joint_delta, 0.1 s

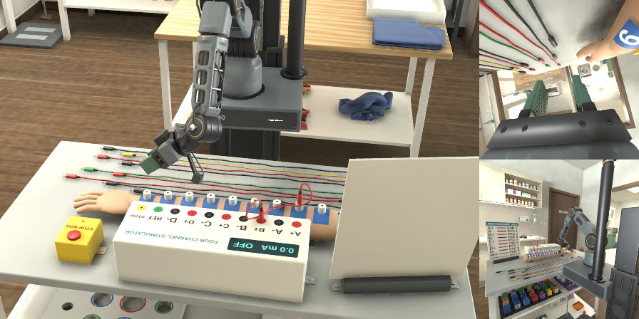R joints 6 42 107 -67 58 -32, 482 -189 105, -8 -77 -63, 98 -17 8, 44. Torso joints 518. Base. Camera 1871 183 1035, -83 -8 -54, -10 99 0

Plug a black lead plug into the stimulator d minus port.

R514552493416514514500 B500500500
